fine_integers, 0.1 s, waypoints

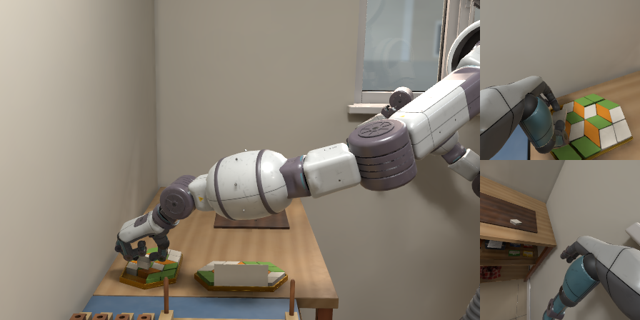R 528 -315 1004, 0 0 -100, 100 0 0, 119, tips 21 -14 152, 30 130 154, 6 130 155. L 698 745 871, 20 -32 -93, -84 -54 0, 13, tips 24 -34 134, 26 -80 136, 9 -55 79. Base. Camera -196 1636 1384, 55 -81 -20, -83 -56 1
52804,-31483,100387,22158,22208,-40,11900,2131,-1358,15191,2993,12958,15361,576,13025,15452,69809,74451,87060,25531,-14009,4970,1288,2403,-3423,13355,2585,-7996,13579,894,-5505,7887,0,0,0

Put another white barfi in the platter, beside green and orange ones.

52793,-31399,100414,22215,22213,-6,11900,2125,-1353,15192,2996,12954,15362,572,13023,15453,69065,76607,86060,25701,-13827,4925,0,2458,-4213,13059,2696,-7287,13275,895,-5508,7877,-19,20,-3
